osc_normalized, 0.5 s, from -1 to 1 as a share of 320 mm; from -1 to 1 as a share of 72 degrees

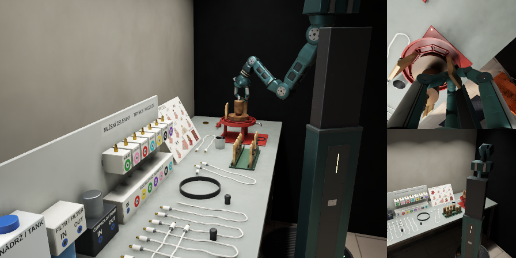R 434 253 230, 3 -10 -99, -30 -95 9, 6, tips 0 -6 150, 17 10 152, -7 4 147. Base. Camera -1422 967 637, 94 -20 -29, -21 -98 -1

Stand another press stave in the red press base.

[0.001, 0.001, -0.040, 0.000, 0.000, 0.000, 1.00, 0.000, 0.000, 0.000, 0.000, 0.000, 0.000, 0.000, 0.000, 0.000, 0.000, 0.000, 0.000]
